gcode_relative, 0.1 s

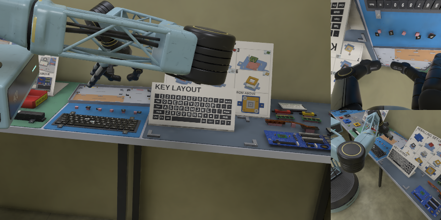R 418 560 128, 30 46 -84, -93 33 -15, 22, tips 0 -24 158, 30 124 157, 0 22 160, -30 125 157. Camera 330 -729 501, 18 92 -35, 98 -17 6

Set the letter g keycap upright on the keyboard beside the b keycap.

G91 G1 X12.0 Y5.4 Z-8.9 A-4.6 B3.0 C-0.4 S22.0
